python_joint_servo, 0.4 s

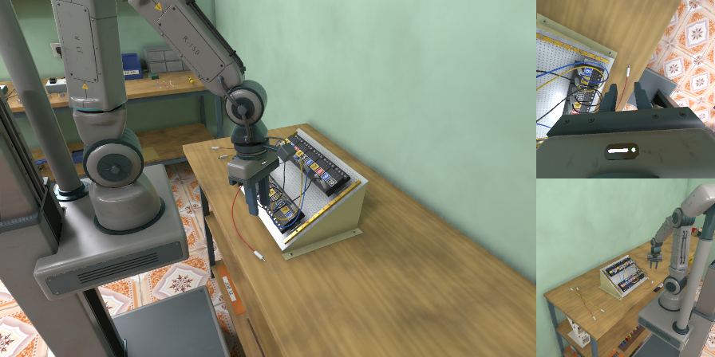R joints -1 1 -35 138 -5 35 29, 326 -192 154, 6 -11 -99, -86 -51 0, 30. Torso joints 484. Base. Camera 124 -675 564, 35 76 -55, 91 -41 1
arm.servo_j([-0.013, 0.017, -0.604, 2.408, -0.085, 0.604, 0.510])
arm.gripper.move(0.030)
torso.move(0.484)
base.move(0.000, 0.000, 0.000)

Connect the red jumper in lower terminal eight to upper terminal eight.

arm.servo_j([-0.249, 0.251, -0.761, 2.505, -0.361, 0.331, 1.443])
